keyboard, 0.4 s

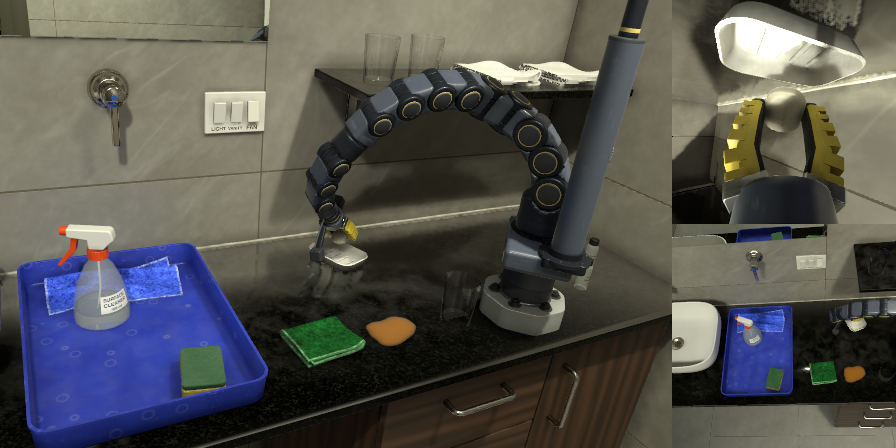R 64 567 1190, 31 70 65, -91 1 42, 34. Camera 1462, 4 42 91, 100 -10 0

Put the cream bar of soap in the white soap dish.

> a1 f1 w3 x4
